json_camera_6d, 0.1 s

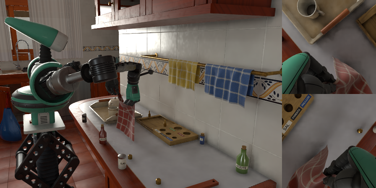R -56 44 1324, -34 46 82, 28 88 -38, 0, tips 14 47 124, 22 52 126, 3 48 126, -12 46 122, -28 49 109. L -150 -6 1506, 34 78 -53, 27 -62 -74, 0, tips 15 -43 124, 22 -51 126, 3 -46 125, -12 -47 122, -28 -49 109. Base. Camera 591, -1 -97 -23
{"right": {"position": [-0.056, 0.044, 1.324], "rotation": [0.899, -0.103, 0.427, 0.282, 0.880, -0.382], "gripper": 0.000, "thumb": [0.014, 0.047, 0.124], "index": [0.022, 0.052, 0.126], "middle": [0.003, 0.048, 0.126], "ring": [-0.012, 0.046, 0.122], "little": [-0.028, 0.049, 0.109]}, "left": {"position": [-0.150, -0.006, 1.506], "rotation": [0.901, -0.103, 0.422, 0.273, -0.620, -0.736], "gripper": 0.000, "thumb": [0.015, -0.043, 0.124], "index": [0.022, -0.051, 0.126], "middle": [0.003, -0.046, 0.125], "ring": [-0.012, -0.047, 0.122], "little": [-0.028, -0.049, 0.109]}, "base": [0.000, 0.000, 0.000]}

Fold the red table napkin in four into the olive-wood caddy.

{"right": {"position": [-0.046, 0.060, 1.334], "rotation": [0.900, -0.104, 0.424, 0.282, 0.880, -0.382], "gripper": 0.000, "thumb": [0.021, 0.082, 0.102], "index": [0.018, 0.028, 0.115], "middle": [0.005, 0.036, 0.119], "ring": [-0.012, 0.047, 0.122], "little": [-0.028, 0.049, 0.109]}, "left": {"position": [-0.139, 0.010, 1.515], "rotation": [0.900, -0.105, 0.423, 0.274, -0.620, -0.735], "gripper": 0.000, "thumb": [0.020, -0.080, 0.103], "index": [0.018, -0.027, 0.114], "middle": [0.005, -0.036, 0.118], "ring": [-0.012, -0.047, 0.122], "little": [-0.028, -0.049, 0.109]}, "base": [0.000, 0.000, 0.000]}
